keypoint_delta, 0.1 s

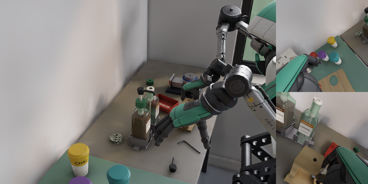R 218 740 1136, -6 99 -13, -89 1 46, 0, tips 15 35 125, 16 55 125, 6 43 72, -10 40 64, -21 40 58. L 114 501 612, 0 100 0, 96 0 -29, 96, tips 15 12 123, 21 -106 124, 4 -106 125, -13 -107 122, -28 -104 102. Base. Camera 818, 0 51 86, 100 0 0

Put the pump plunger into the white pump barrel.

R500498500t500509498i501491498m500500497r500500497l501500498 B500500500
